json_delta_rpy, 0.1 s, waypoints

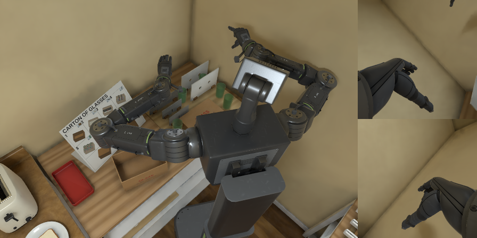R 593 -164 1399, 77 13 -62, 61 11 78, 56, tips 13 -8 104, 13 84 105, 5 37 62, -8 33 56, -18 33 50. L 565 144 1288, 71 -20 -67, -65 18 -74, 81, tips 13 10 103, 18 -89 104, 3 -90 105, -10 -90 102, -24 -88 86. Base. Camera -378 305 2173, 58 -13 -81, -21 -98 0

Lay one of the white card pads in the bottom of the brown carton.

{"right": {"position": {"x": 3.0, "y": 16.1, "z": -17.0}, "rotation": {"roll": 0.6, "pitch": -0.3, "yaw": 0.0}, "grip": 0.56, "thumb": {"thumb_x": 0.0, "thumb_y": 8.9, "thumb_z": 0.5}, "index": {"index_x": 0.0, "index_y": -8.6, "index_z": 0.1}, "middle": {"middle_x": 0.0, "middle_y": -0.2, "middle_z": 0.1}, "ring": {"ring_x": -0.1, "ring_y": 0.0, "ring_z": -0.1}, "little": {"little_x": 0.2, "little_y": 0.0, "little_z": 0.0}}, "left": {"position": {"x": 0.0, "y": -0.2, "z": -0.5}, "rotation": {"roll": 0.0, "pitch": -0.3, "yaw": -0.2}, "thumb": {"thumb_x": 0.0, "thumb_y": -0.1, "thumb_z": 0.0}, "index": {"index_x": 0.0, "index_y": 0.1, "index_z": 0.1}, "middle": {"middle_x": -0.1, "middle_y": 0.2, "middle_z": 0.0}, "ring": {"ring_x": -0.1, "ring_y": 0.0, "ring_z": 0.0}, "little": {"little_x": 0.0, "little_y": 0.1, "little_z": 0.1}}, "base": {"forward": 0.3, "left": -0.3, "turn_left": -0.1}}
